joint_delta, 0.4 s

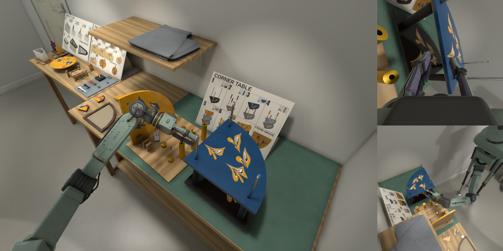R joints -31 65 44 76 -105 -81 -20, 852 -172 978, 8 -92 -38, -31 -39 87, 43. Torso joints 608. Base. Camera 353 -385 1604, 64 30 -71, 42 -91 0

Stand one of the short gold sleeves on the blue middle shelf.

R340495602840785535368500 B500500500
